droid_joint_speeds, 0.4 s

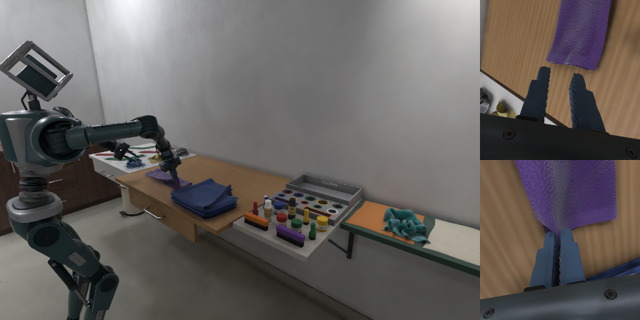R joints 97 23 -124 80 -92 53 -27, 572 -147 889, 25 -2 -97, 97 -6 25, 4. L joints 105 59 -136 115 11 -25 -164, 526 228 947, 72 -33 -61, -65 0 -76, 22. Torso joints 438. Base. Camera -193 -1348 1403, 71 64 -29, 67 -74 -1

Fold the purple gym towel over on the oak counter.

[0.00, -0.09, 0.13, -0.36, 0.21, 0.15, -0.34, 1.00, 0.00, 0.00, 0.00, 0.00, 0.00, 0.00, 0.00, 0.80, 0.000, 0.000, 0.000, 0.000]
